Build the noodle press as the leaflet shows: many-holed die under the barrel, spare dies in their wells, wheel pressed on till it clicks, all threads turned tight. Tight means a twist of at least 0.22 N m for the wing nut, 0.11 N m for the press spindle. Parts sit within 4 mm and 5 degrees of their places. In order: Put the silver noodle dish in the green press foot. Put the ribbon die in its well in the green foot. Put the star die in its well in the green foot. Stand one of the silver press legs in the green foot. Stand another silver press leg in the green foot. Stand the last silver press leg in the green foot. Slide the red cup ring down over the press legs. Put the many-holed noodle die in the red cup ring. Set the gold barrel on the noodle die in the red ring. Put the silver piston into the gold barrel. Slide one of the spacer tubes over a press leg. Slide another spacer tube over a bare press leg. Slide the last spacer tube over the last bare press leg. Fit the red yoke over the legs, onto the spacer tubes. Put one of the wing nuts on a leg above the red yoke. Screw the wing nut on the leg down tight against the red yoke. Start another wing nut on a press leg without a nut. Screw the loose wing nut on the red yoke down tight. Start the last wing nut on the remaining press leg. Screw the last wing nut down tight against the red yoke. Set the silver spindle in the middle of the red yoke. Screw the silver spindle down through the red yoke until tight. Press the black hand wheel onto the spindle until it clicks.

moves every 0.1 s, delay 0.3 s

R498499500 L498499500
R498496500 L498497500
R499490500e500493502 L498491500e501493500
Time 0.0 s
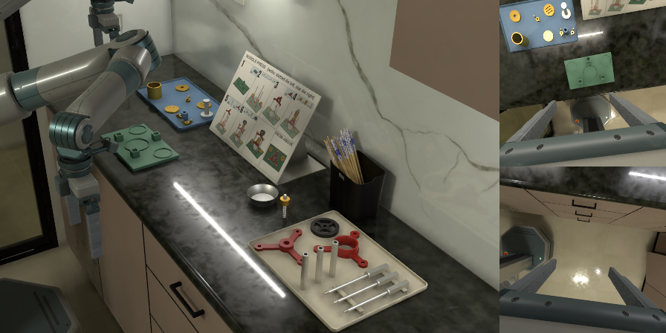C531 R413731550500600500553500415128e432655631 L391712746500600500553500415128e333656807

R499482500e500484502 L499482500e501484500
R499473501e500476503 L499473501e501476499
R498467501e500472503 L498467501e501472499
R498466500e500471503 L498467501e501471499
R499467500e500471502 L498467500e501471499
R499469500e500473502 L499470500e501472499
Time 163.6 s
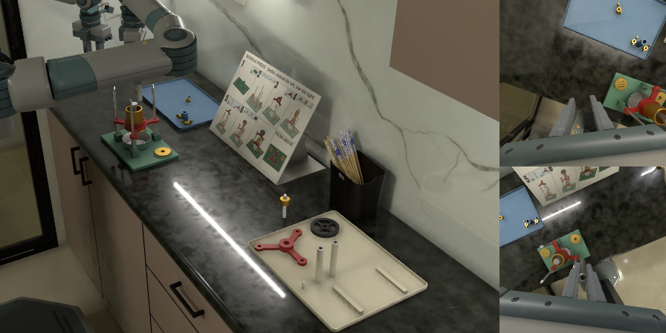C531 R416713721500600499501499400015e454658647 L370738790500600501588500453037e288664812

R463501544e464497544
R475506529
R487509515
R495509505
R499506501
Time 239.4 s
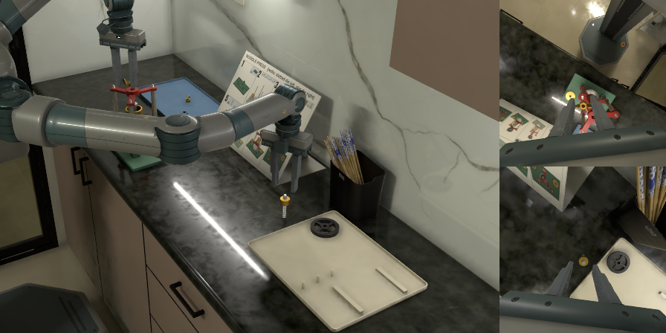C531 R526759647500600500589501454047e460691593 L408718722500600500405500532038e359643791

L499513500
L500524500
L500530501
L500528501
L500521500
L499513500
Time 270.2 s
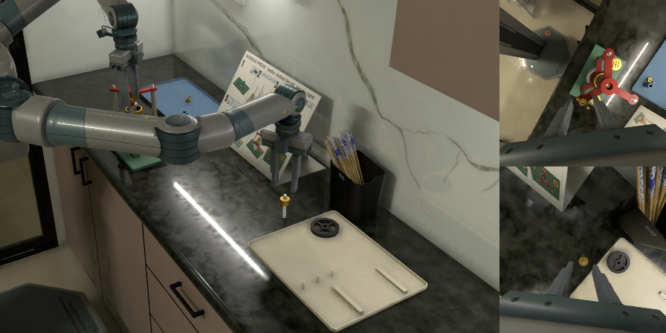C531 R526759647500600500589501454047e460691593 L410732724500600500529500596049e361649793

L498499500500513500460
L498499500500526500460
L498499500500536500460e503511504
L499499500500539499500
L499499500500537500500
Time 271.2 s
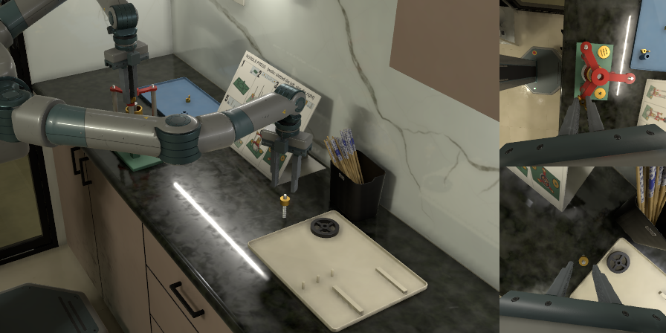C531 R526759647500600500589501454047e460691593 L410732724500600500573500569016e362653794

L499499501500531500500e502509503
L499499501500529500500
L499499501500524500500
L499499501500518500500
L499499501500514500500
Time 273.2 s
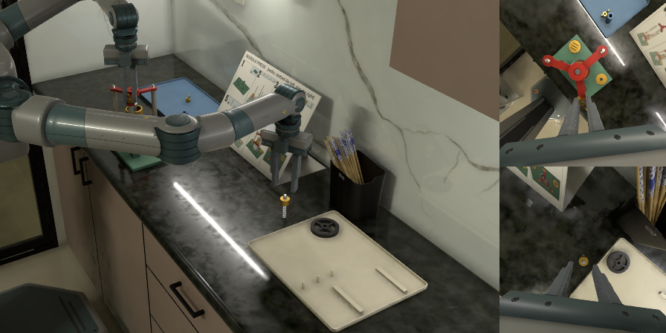C531 R526759647500600500589501454047e460691593 L409732724499600500600501503016e364660796

hold
hold
L499499501500502500515
hold
hold
hold
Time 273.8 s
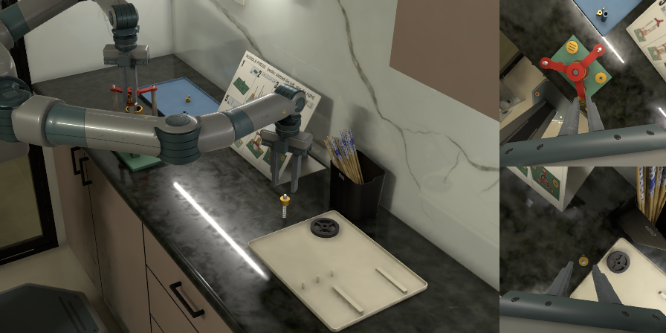C531 R526759647500600500589501454047e460691593 L409732724499600500600501498016e364661796

L498498500
L498493500
L498486500
L499477500500499499500
L503472499500497499500
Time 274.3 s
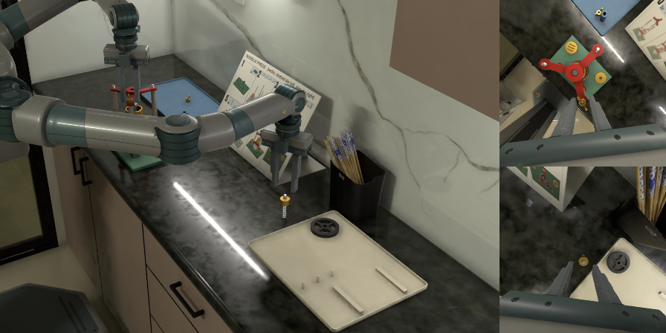C531 R526759647500600500589501454047e460691593 L409732725499600500600501496031e364661796

L515475498500490500500
L528482498500482500500e510488483
L539491503500473500500e514493481
L545498509500467500500e514497483
L543504516500464499500e512502488
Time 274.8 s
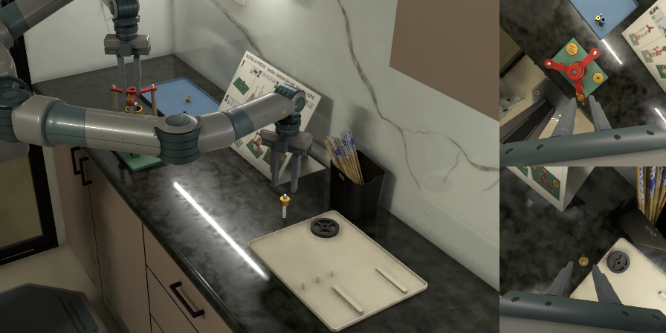C531 R526759647500600500589500454047e460691593 L412723724500600500600500502031e363656795

L538508522500462499503e509504492
L532512525500462499500
L529514528501461499500
L527516530501462499500
L525518532501462499500
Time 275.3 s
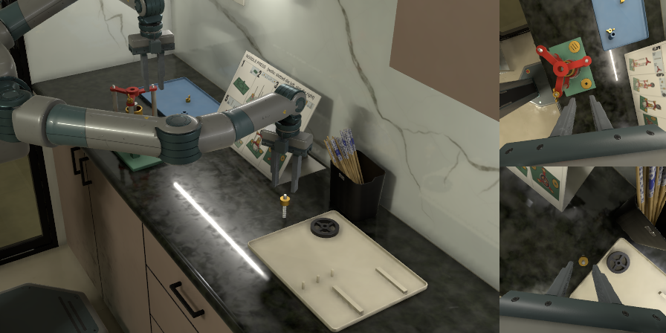C531 R526759647500600500589501454047e460691593 L429724729499600500589501547034e368655789

L523520534500462499500
L521521535500461499500
L520521537500461499500
L518521537501462499500
L516523538501462499500
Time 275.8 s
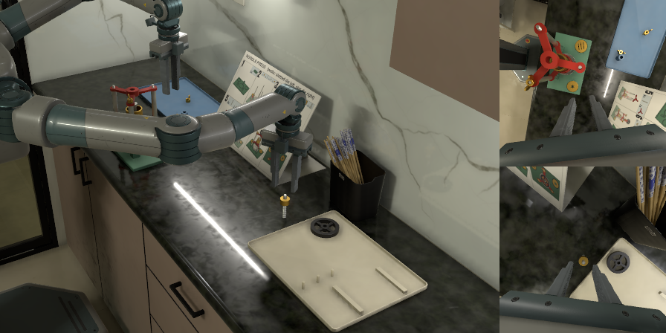C531 R526759647500600500589501454047e460691593 L440731741499600500552501585034e370658789

L515524539501462499500e502512503
L513524539500462499500
L511524540500462499503
L509525539500462499500
L507525540501462500500
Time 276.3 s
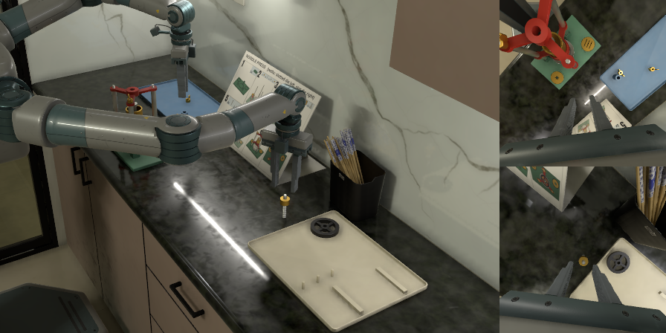C531 R526759647500600500589501454047e460691593 L448741756500600500500500600034e370663791

L504525539501461500500
L502525539501461500500
L499525538501462499500
L496524539500462499500
L491526540500462499500
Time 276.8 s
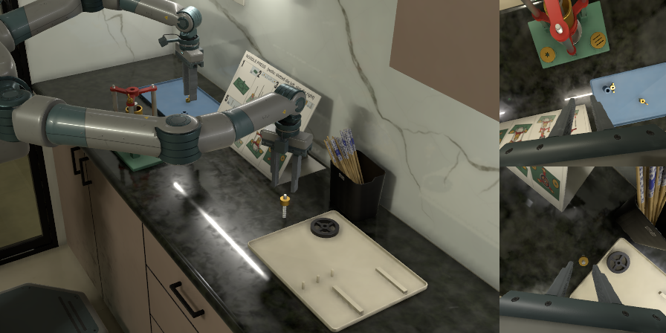C531 R526759647500600500589501454047e460691593 L451751772499600499449500586037e370669793

L485528542500463500500
L478528541500467500500
L473526537500472500500
L475522526500480499500
L481518516501488500500
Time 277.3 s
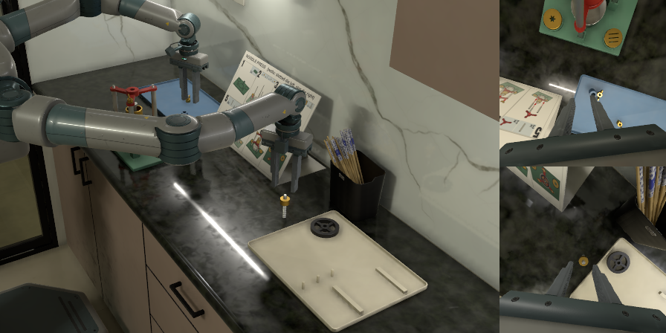C531 R526759647500600500589501454047e460691593 L449762788500600500412500548037e366674799

L489513507e496504503
L495508503500498500500
L498504501
L499502501
hold
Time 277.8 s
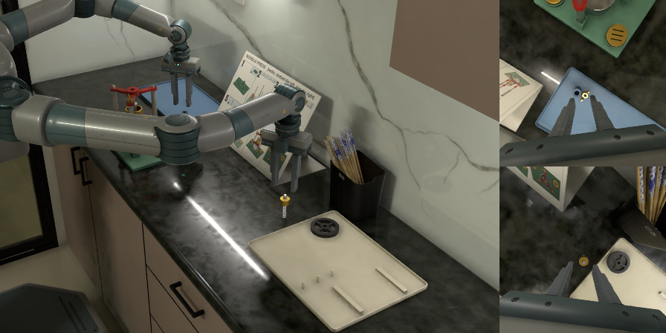C531 R526759647500600500589501454047e460691593 L441770797500600500404500527037e360678805

hold
hold
hold
L498499499500497500500
L498498500500493500507
L498496500500485500500
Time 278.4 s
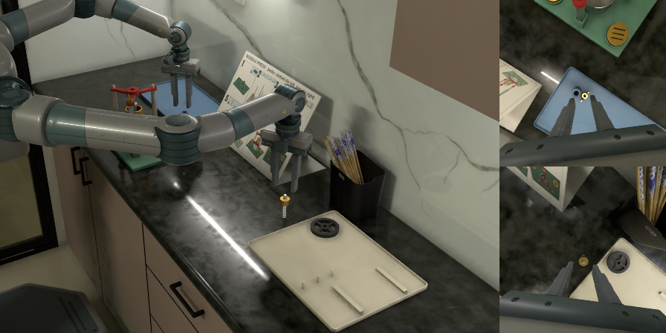C531 R526759647500600500589501454047e460691593 L441771797500600500403500526037e359678805

L498495501500478500510
L497494500500472500500
L496494500500467500500
L495494501500465500500
L495495501500465501500
